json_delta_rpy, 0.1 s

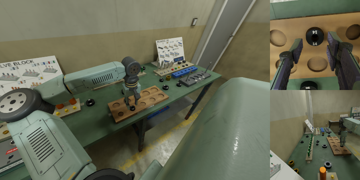R 503 -288 64, 0 0 -100, 30 95 0, 44. Base. Head -42 40. Camera 219 -57 484, 57 -51 -65, -67 -74 0

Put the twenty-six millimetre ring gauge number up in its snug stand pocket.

{"arm": {"position": {"x": 20.6, "y": -2.0, "z": 3.9}}}
